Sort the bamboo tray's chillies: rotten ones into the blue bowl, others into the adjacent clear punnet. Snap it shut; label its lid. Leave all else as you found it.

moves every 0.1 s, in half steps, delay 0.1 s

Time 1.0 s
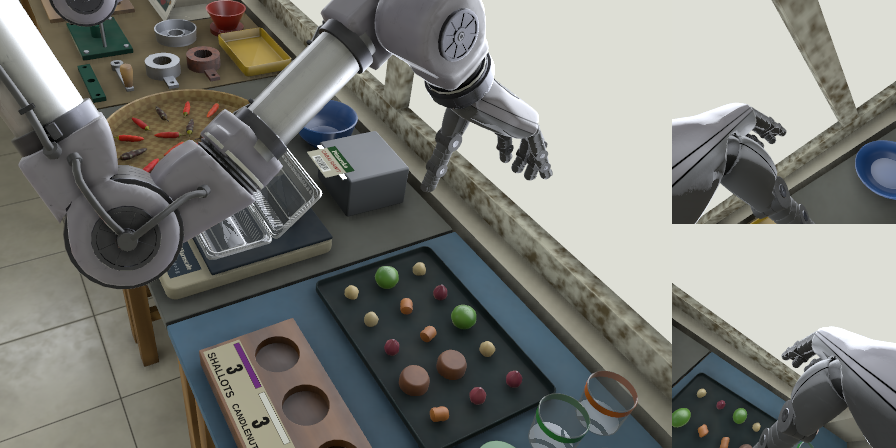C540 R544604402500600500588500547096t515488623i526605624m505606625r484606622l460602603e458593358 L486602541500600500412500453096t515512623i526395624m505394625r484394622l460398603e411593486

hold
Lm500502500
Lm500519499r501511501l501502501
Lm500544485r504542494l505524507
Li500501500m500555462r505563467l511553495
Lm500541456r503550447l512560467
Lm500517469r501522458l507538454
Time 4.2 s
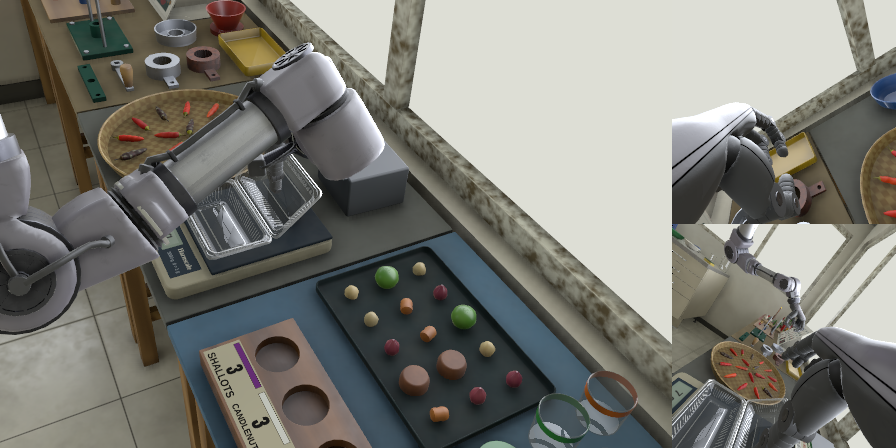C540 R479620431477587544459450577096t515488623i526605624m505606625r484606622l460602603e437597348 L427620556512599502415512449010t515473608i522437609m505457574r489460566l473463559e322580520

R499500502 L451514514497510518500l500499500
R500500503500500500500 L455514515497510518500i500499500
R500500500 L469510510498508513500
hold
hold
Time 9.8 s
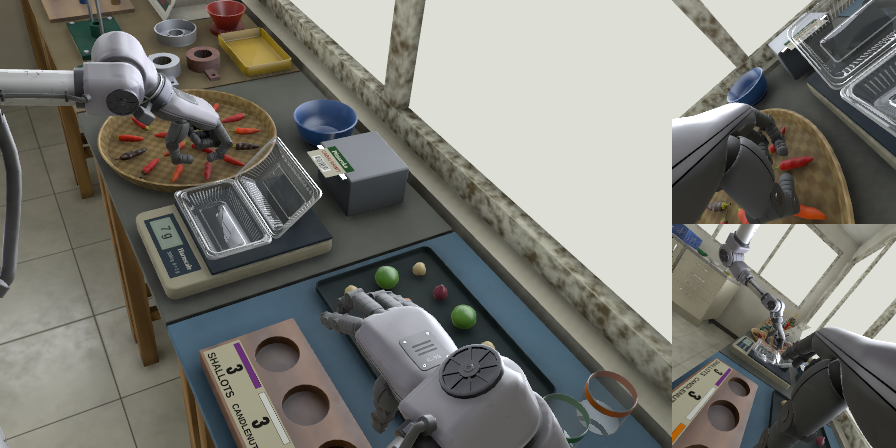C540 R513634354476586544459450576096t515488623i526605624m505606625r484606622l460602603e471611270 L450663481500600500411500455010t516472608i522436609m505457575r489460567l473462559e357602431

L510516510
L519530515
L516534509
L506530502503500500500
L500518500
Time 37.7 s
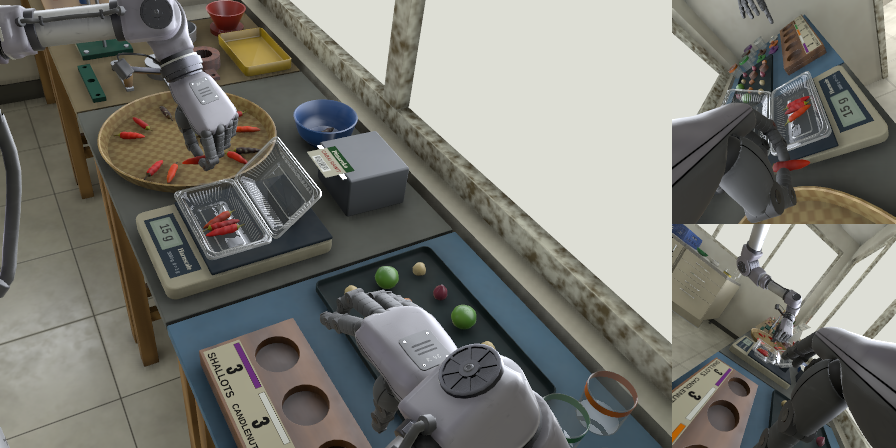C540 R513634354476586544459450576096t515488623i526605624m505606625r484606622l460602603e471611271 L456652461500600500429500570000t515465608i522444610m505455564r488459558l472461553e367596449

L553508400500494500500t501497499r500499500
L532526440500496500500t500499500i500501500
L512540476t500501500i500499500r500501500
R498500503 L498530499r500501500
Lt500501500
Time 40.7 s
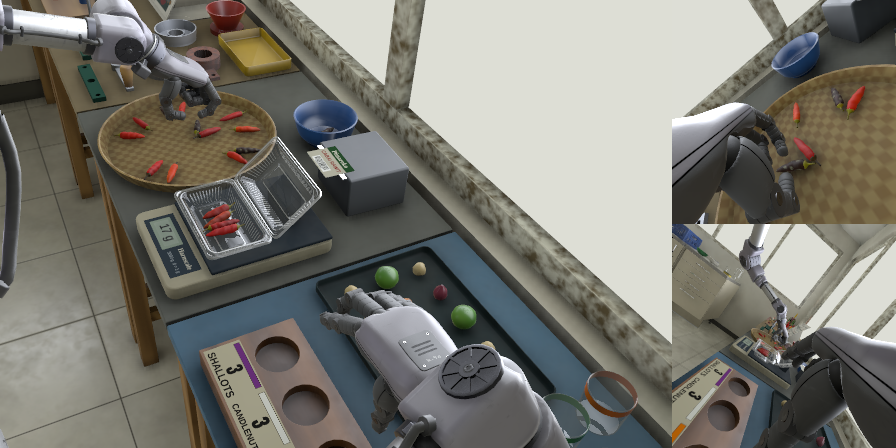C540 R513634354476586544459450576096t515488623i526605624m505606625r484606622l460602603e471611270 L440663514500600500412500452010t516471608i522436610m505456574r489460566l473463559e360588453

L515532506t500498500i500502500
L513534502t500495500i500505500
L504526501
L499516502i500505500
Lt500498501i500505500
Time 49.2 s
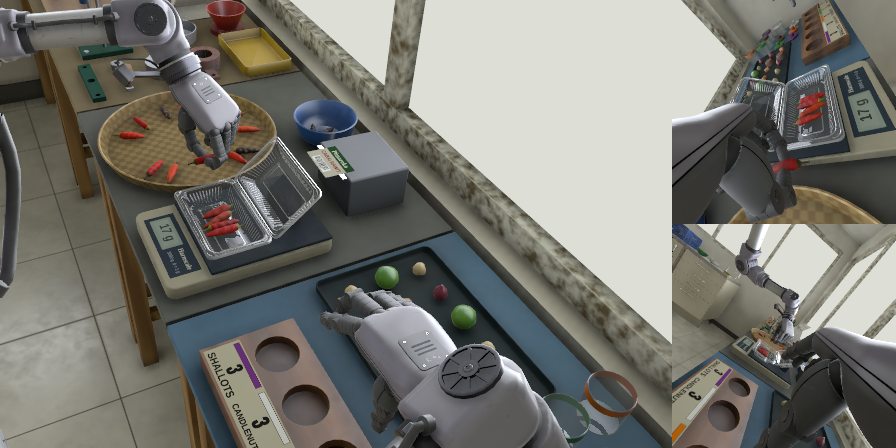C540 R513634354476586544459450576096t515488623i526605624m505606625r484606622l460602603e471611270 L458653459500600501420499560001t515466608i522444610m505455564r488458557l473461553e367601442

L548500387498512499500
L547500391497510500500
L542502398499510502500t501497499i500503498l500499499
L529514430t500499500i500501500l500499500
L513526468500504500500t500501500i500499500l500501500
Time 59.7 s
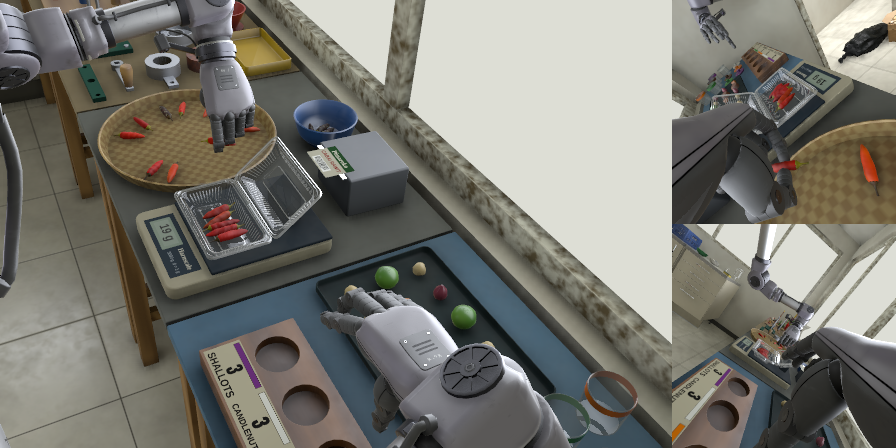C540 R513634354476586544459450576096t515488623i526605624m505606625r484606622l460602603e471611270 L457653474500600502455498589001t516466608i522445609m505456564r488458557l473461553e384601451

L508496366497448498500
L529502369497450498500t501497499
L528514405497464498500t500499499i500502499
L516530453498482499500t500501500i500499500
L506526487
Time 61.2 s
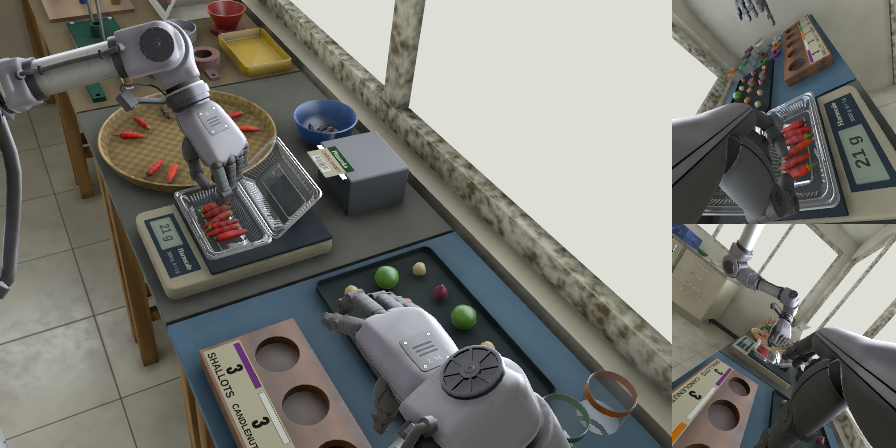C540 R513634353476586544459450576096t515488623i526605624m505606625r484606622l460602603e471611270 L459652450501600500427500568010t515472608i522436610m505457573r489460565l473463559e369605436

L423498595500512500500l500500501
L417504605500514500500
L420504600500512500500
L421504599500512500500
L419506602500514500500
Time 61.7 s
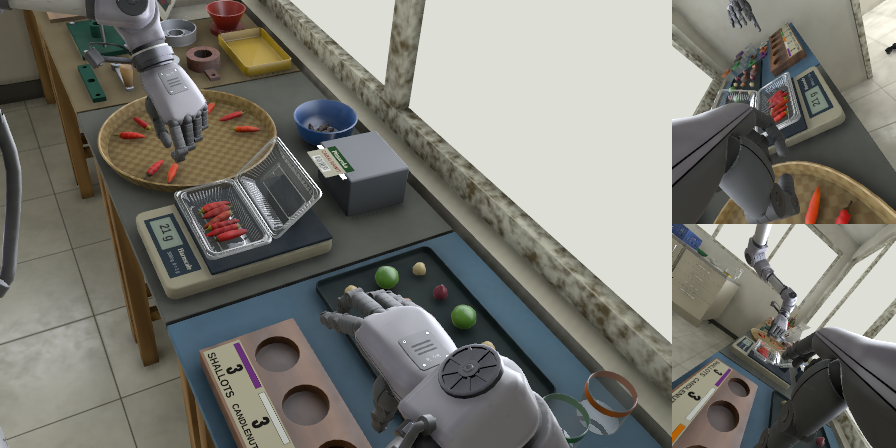C540 R513634354476586544459450576096t515488623i526605624m505606625r484606622l460602603e471611270 L437653476500600501435500576011t515472608i522436610m505457574r489460566l473463559e357574463

L419506602500514500500
L422514597500512500500
L422530597499512502500
L434540581499512502500
L451544559502510501500
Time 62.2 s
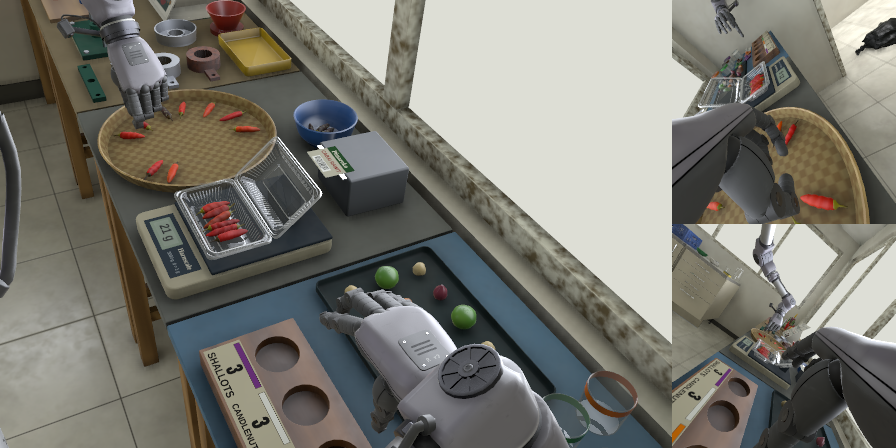C540 R513634354476586544459450576096t515488623i526605624m505606625r484606622l460602603e471611270 L416658502501600500444501583011t515472608i522436610m505457574r489460566l473463559e363575466

L471536534502508501500
L488520514
L499506502
hold
hold
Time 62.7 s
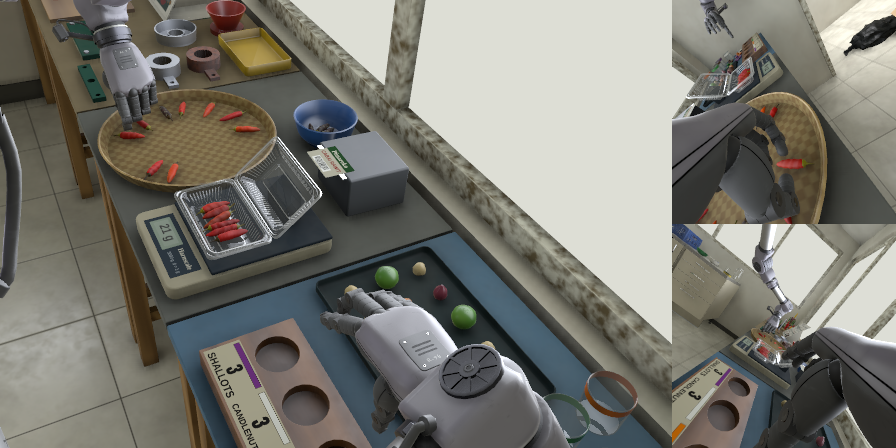C540 R513634354476586544459450576096t515488623i526605624m505606625r484606622l460602603e471611270 L412663507501600500447500585011t515472608i522436610m505457574r489460566l473463559e369580466

L507514490500500503500
L511528481t500498500i500502500
L510534482499500502500t500495500i500505500
L505528493
L503516500i500505500
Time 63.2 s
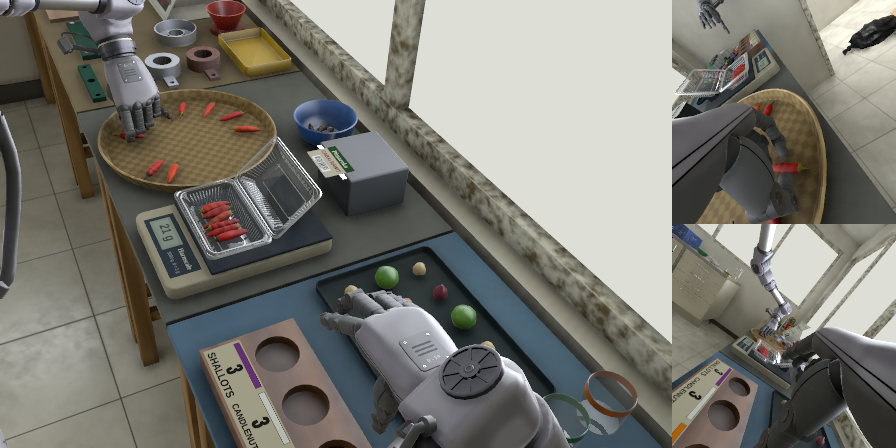C540 R513634354476586544459450576096t515488623i526605624m505606625r484606622l460602603e471611270 L414669504499600500447500585005t515468608i522440610m505457574r489460566l473463559e372585463

Lt500498500i500505500
Lt500498500i500505500
L498498499t500502500i500501500
L500488500t500499499i500502498m500500499r500500499l500500499
L500474500t501497498i500503497m500500497r500500497l500500497
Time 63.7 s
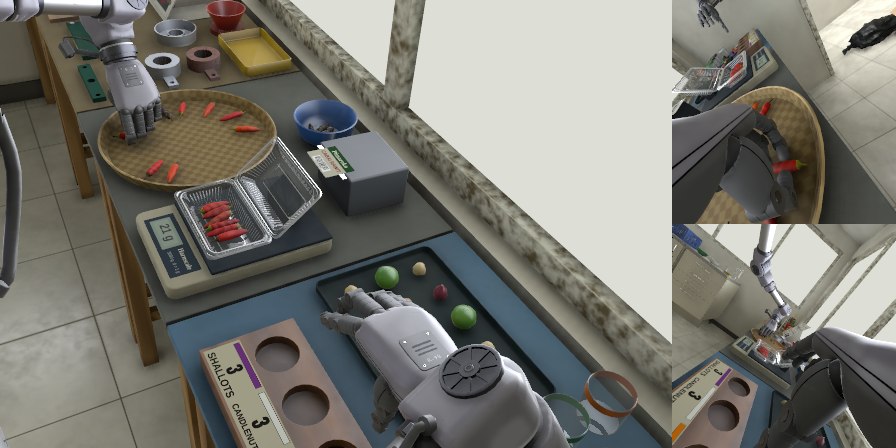C540 R513634354476586544459450576096t515488623i526605624m505606625r484606622l460602603e471611270 L414669504499600500447500585003t515468608i522444610m505456574r489460566l473463559e371585463

L499468502
L499470502t501495499i500503499m500500497r500500497l500500497
L500482500m500500497r500500497l500500498
L501494498t500496499m500500497l500500498
Li500504499m500500497r500500497l500499498
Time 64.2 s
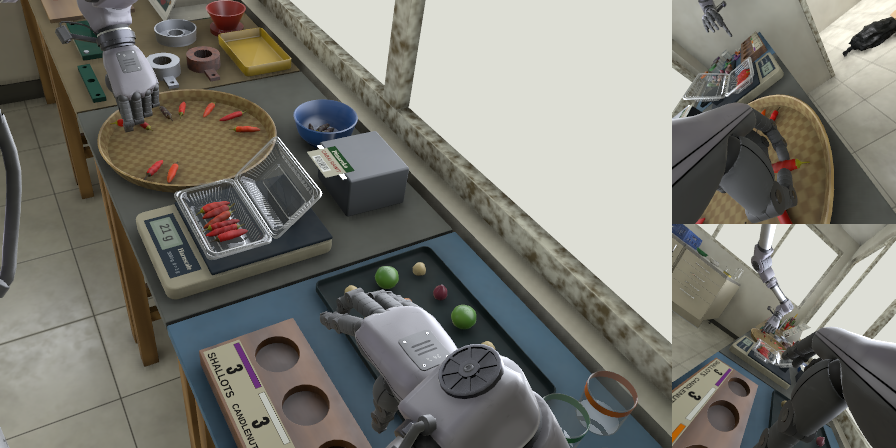C540 R513634354476586544459450576096t515488623i526605624m505606625r484606622l460602603e471611270 L414663504499600500447500585001t516466608i522444609m505456569r489460561l473462555e367580465

Lm500500497
Li500505498m500500497r500499498l500499498
hold
L505486493500498500500
L514462483500496500500t501496498m500499499r500499499l500499499
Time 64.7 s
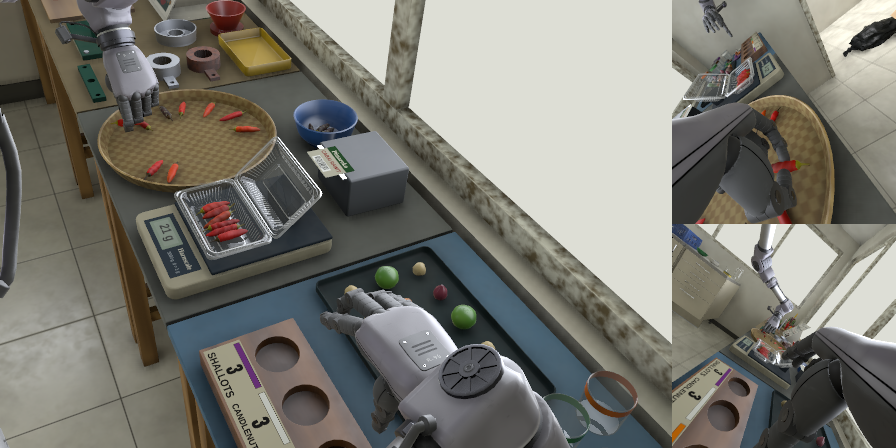C540 R513634354476586544459450576096t515488623i526605624m505606625r484606622l460602603e471611270 L414662503499600500447500585000t515466608i522445610m505456565r488459558l473461552e366579465

L531450459500494500500
L556458427500490500500
L574474401498488499500
L584488388498488499500
L581498391498490499500
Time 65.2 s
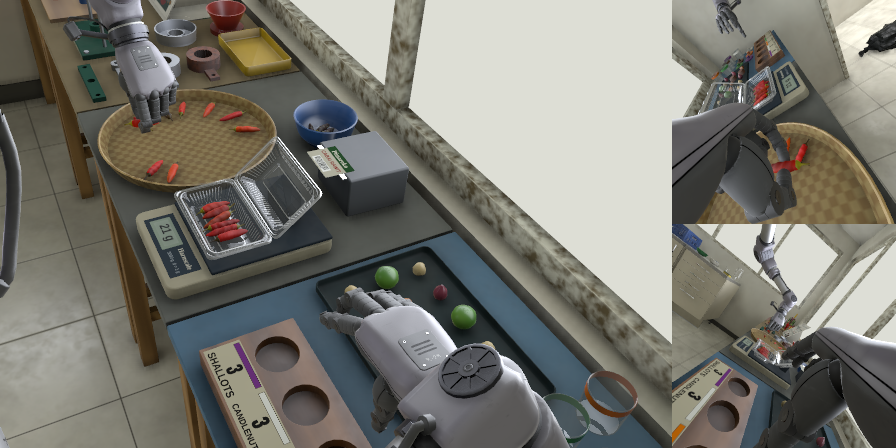C540 R513634354476586544459450576096t515488623i526605624m505606625r484606622l460602603e471611270 L430653484498600500440499580001t515466608i522445610m505455565r488458558l472460552e357569466

L584500388500490497500
L584500390500490497500
L583500392498488499500
L583498392498488499500
L582498394501490498500
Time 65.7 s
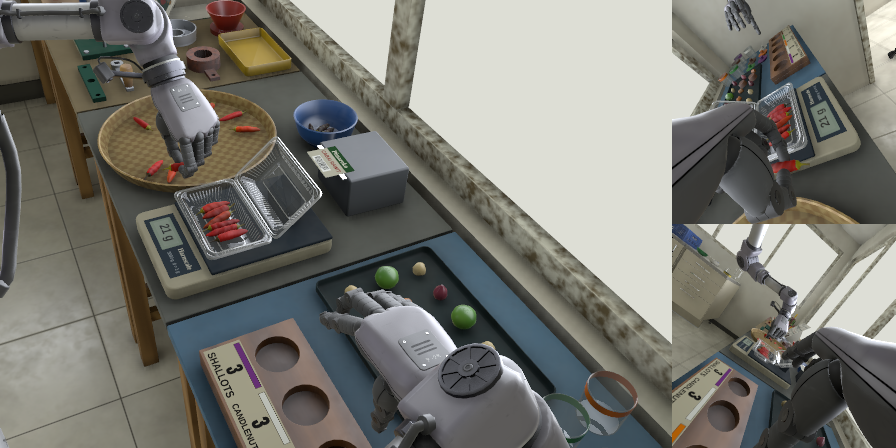C540 R513634354476587544459450576096t515488623i526605624m505606625r484606622l460602603e471611270 L452653454499600499432500573001t515466608i522445610m505455565r488458557l472460552e363598444

L583500392501490498500
L583500392500490500500
L566506412500492500500t501498499i500502499
L542520447500494500500t500499500i500501500
L516524477t500501500i500499500
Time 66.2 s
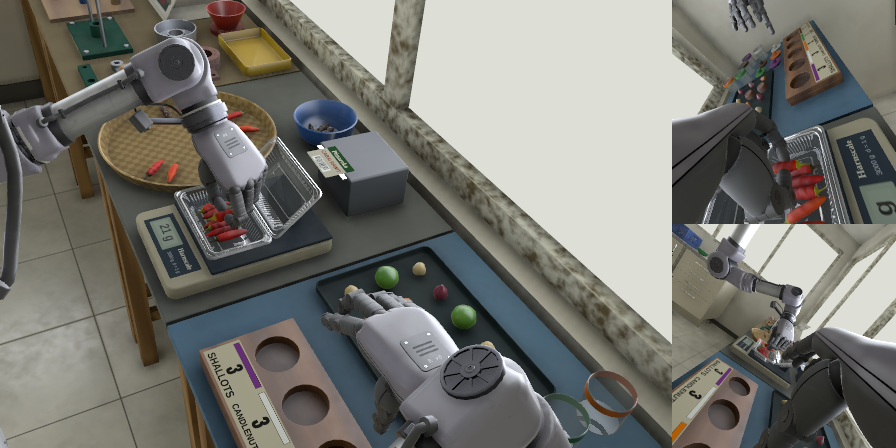C540 R513634353476587544459450576096t515488623i526605624m505606625r484606622l460602603e471611270 L471654430500600500426500568001t515466608i522445610m505455565r488458557l472460552e388618406

hold
L501504498t500501500i500499500
Lt500501500i500499500
Lt500505500i500494500
Li501494500m500501505r500501504l500501504
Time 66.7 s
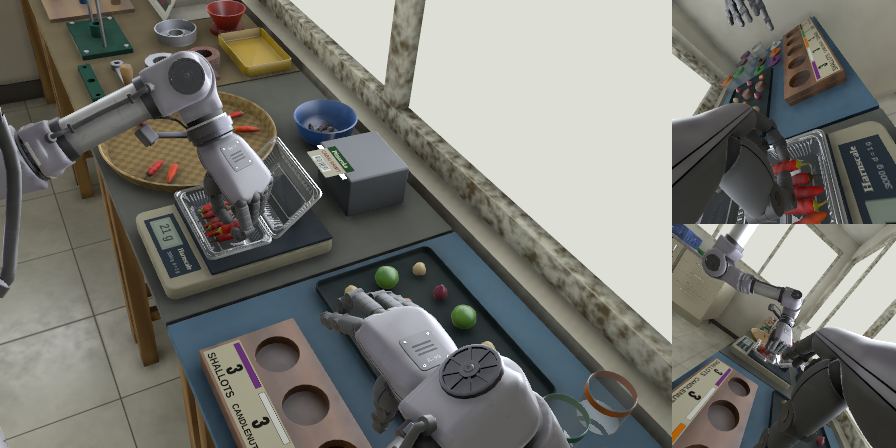C540 R513634354476586544459450576096t515488623i526605624m505606625r484606622l460602603e471611270 L471656429500600500426500568005t515469608i522442610m505455564r488458557l472460552e390619403

Lt500503500m500500506r500501505
Lt500499500m500500506r500501506l500501505
L498496503t500499500i500498499m500500505r500501505l500501504
L491482513500494500500t501500500
L482472529500486500500i500499500l500501502
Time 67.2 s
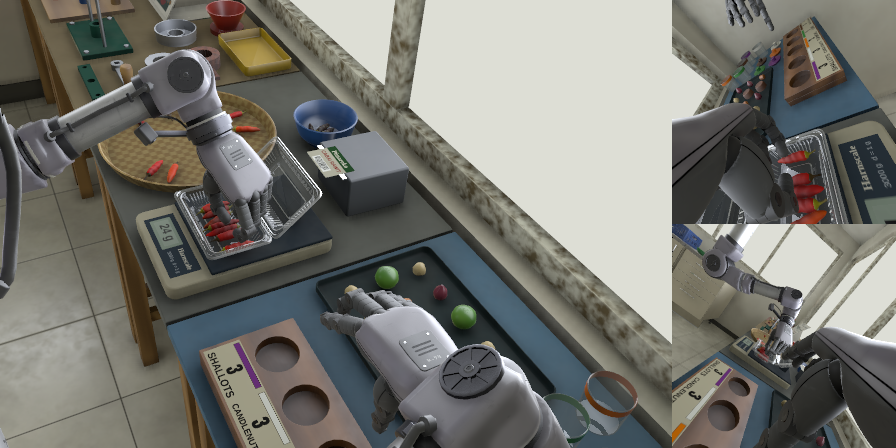C540 R513634354476586544459450576096t515488623i526605624m505606625r484606622l460602603e471611270 L470655430500600500425500566010t515471608i522436609m505456573r489460565l473462558e388618405

L461480558500466500500m500500501
L442494586500446500500
L430502600500438500500
L427502605500434500500
L428502606501432498500
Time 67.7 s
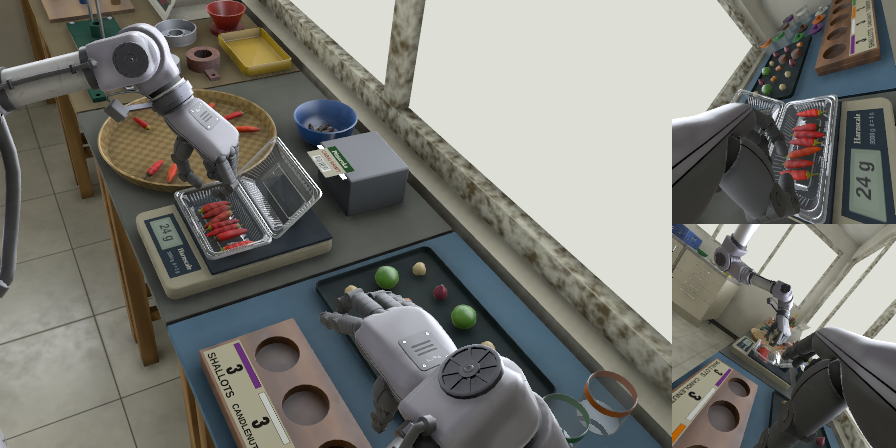C540 R513634354476586544459450576096t515488623i526605624m505606625r484606622l460602603e471611270 L455652452499600500403499525010t516472608i522436610m505456574r489460566l473463559e358602431

L431504605501432498500
L429504604501434498500
L431504603503434500500
L432504601503436500500
L437504593503440500500
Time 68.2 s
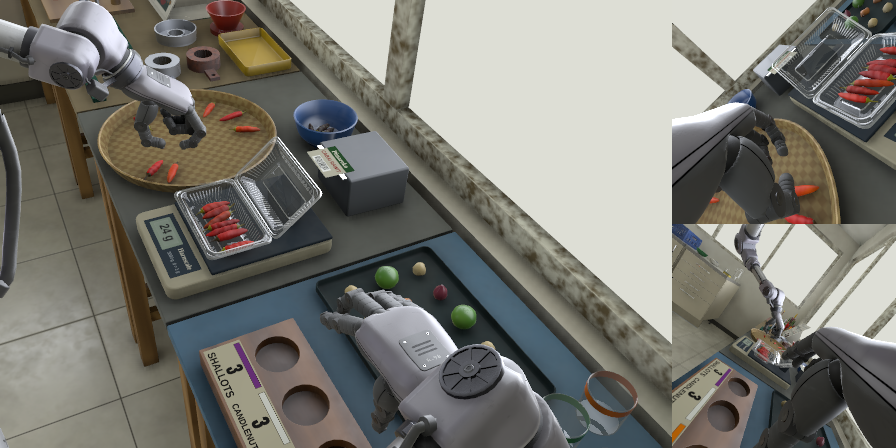C540 R513634354476586544459450576096t515488623i526605624m505606625r484606622l460602603e471611270 L437653480500600500406499465010t516472608i522436610m505456574r489460566l473463559e342572452

L439504591503440500500
L436508595501438498500
L436518599501436498500
L437534597502434501500
L450542572500444500500
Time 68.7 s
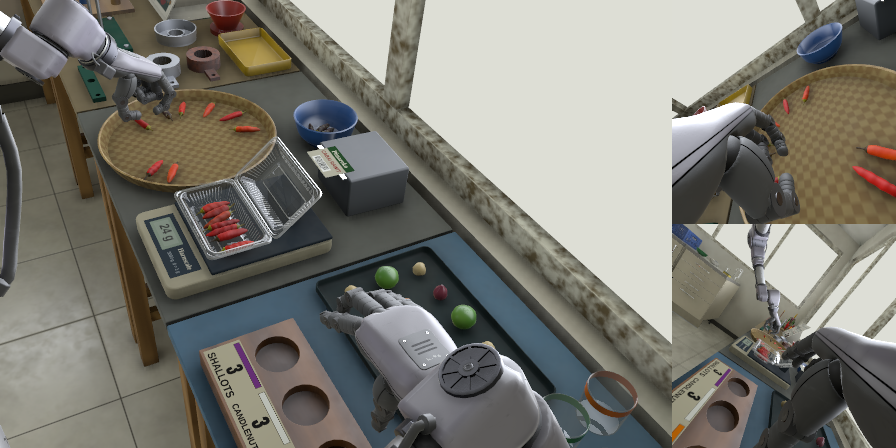C540 R513634354476586544459450576096t515488623i526605624m505606625r484606622l460602603e471611270 L420657506500600500440500420010t516472608i522436610m505456574r489460566l473463559e343564457

L464542548500458500500
L480526528502476501500
hold
L499502502500498500500
hold
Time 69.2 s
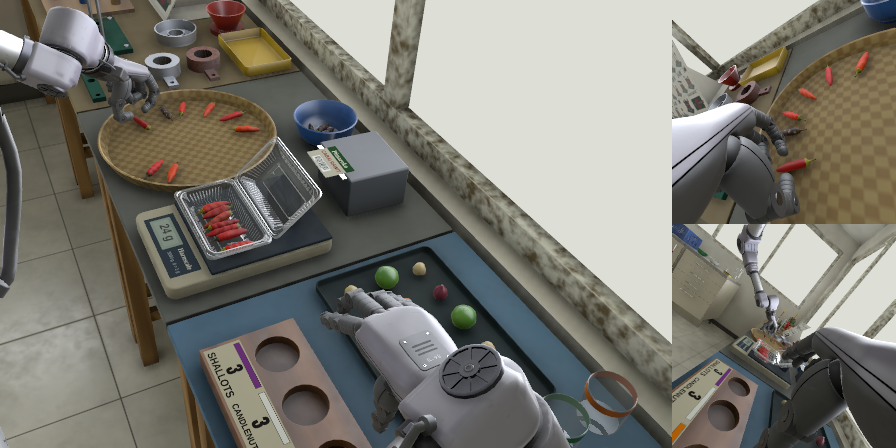C540 R513634354476586544459450576096t515488623i526605624m505606625r484606622l460602603e471611270 L415663513500600500458500409010t516472608i522436610m505456574r489460566l473463559e344575451

hold
L504510505
L508524513500498500500
L511532512t500496500i500504500
L505532506t500495500i500505500
L502522501i500505500
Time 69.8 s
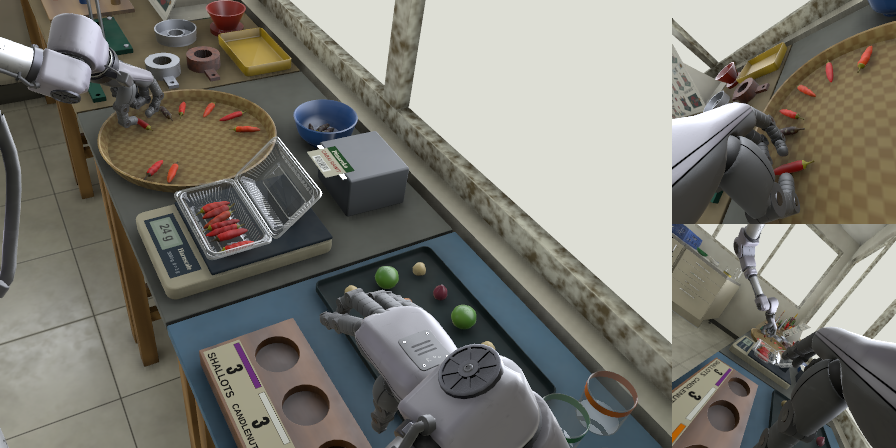C540 R513634354476587544459450576096t515488623i526605624m505606625r484606622l460602603e471611270 L417668515500600500459500409008t516470608i522438610m505456574r489460566l473463559e348585446

Li500505500
Lt500498500i500505500
Lt500498500i500505500
L498492499t500501500i500501499
L498480499t500498498i500503497m500500498r500500499l500499499
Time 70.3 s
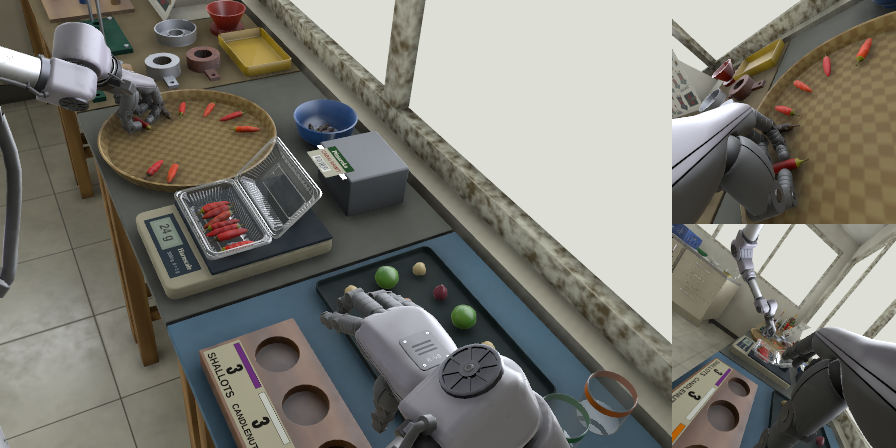C540 R513634354476586544459450576096t515488623i526605624m505606625r484606622l460602603e471611270 L416670515500600500459500409001t516467609i522444610m505456574r489460566l473463559e348586446

L500470500m500500497r500500497l500500497
L499468502t501495498i500504498m500500497
L500476500m500500497r500500497l500500498
L500488500i500503499m500500497r500500497l500500498
Lm500500497l500500498
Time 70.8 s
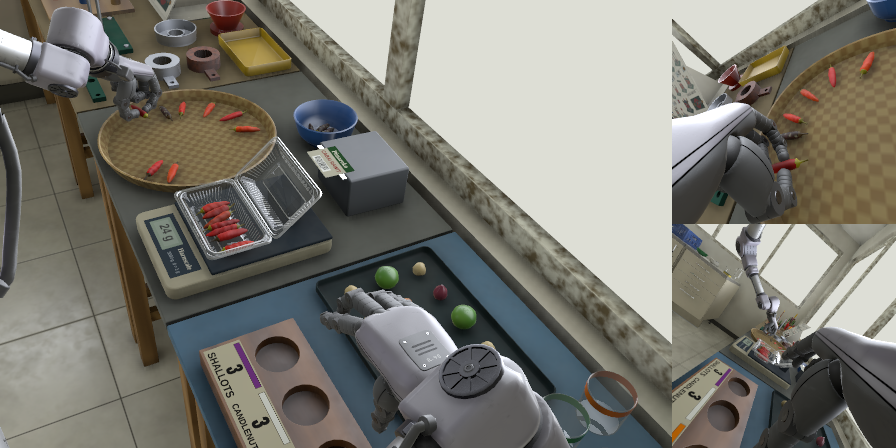C540 R513634354476586544459450576096t515488623i526605624m505606625r484606622l460602603e471611270 L416663515500600500459500409001t516466608i522445609m505456570r489460563l473463556e346578450

Lm500500497r500500497l500500498
hold
L503488495501512508500i500504499m500500497r500499498l500499498
L512470486503532519500
L525458471504550529500
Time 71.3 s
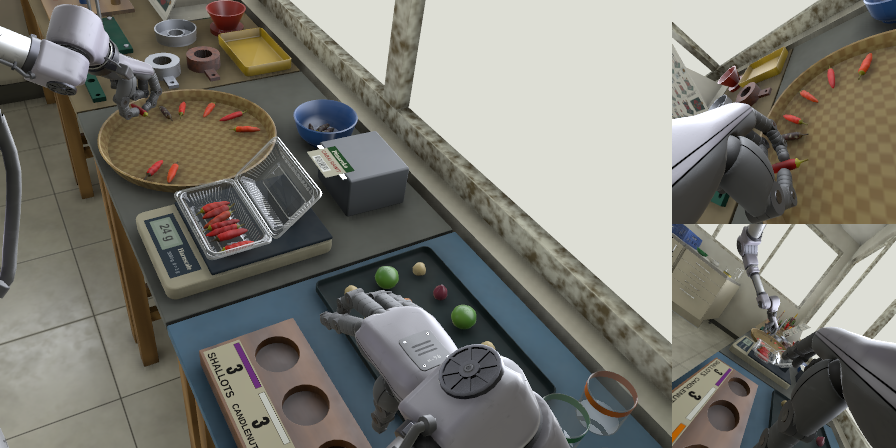C540 R513634354476586544459450576096t515488623i526605624m505606625r484606622l460602603e471611270 L417661514496600501453499412001t516466608i522445609m505456565r488459558l473462553e345574454

L537456450502564536500m500499499r500499499l500499499
L549468430495564531500
L556484417489556519500
L556496413484550509500
L556500413484550506500
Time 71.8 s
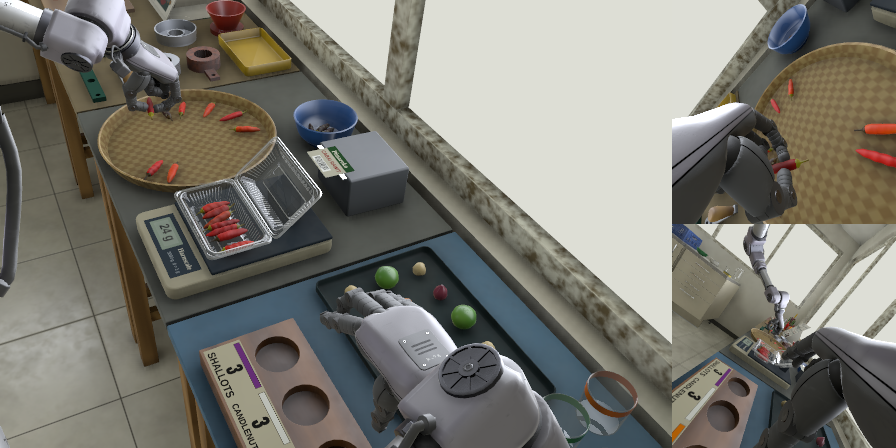C540 R513634354476586544459450576096t515488623i526605624m505606625r484606622l460602603e471611270 L428653497474596507416481449001t516466608i522445610m505455564r488458557l472461552e347575455

L557498415483554503500
L559498412483560500500
L558498411485566497500
L556500413486568492500
L554500413486570488500
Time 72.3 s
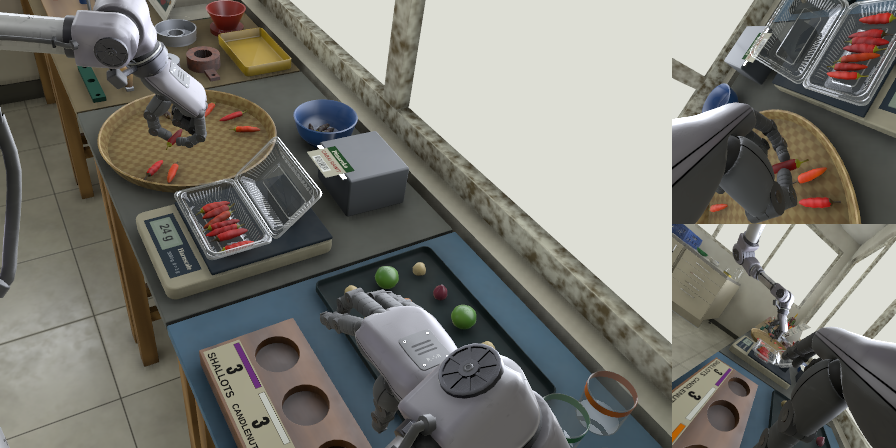C540 R513634354476587544459450576096t515488623i526605624m505606625r484606622l460602603e471611270 L443652474478597508403477503001t516466608i522445610m505455564r488458557l472461552e356594444

L554500413486572485500
L554500413487574481500
L551500416487572476500
L537510440488552482500t500498499i500502499
L520526472489522492500t500501500i500500501
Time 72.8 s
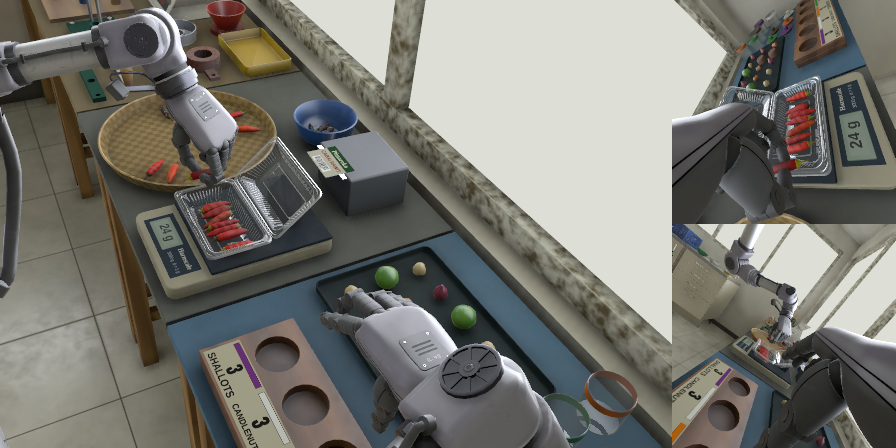C540 R513634354476587544459450576096t515488623i526605624m505606625r484606622l460602603e471611270 L457652452497600506421494560001t516466608i522445610m505455564r488458557l472461552e367605435

L507526490490504500500i500499500
L501514498t500501500
Lt500501500i500499499
Lt500502500i500498500
Lt500505500i500494500m500500501r500500501l500500501
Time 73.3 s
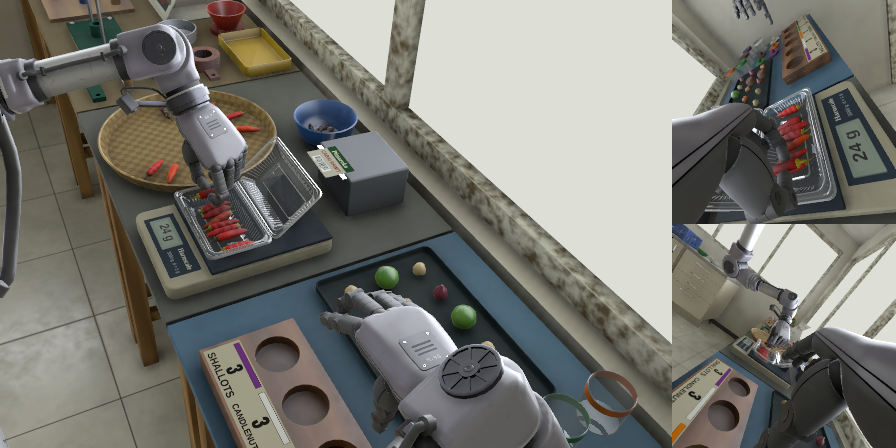C540 R513634354476586544459450576096t515488623i526605624m505606625r484606622l460602603e471611270 L460656448500600500427501568004t515468608i522443610m505455564r488458557l472461552e372609431

Lt500504500i500494500m500501505r500501504l500501504
Lt500502500m500500506r500502506l500501505
L499500502t500499501m500500506r500501505l500501505
Lm500501505r500501504
Lt500499500m500501504r500500503l500501502
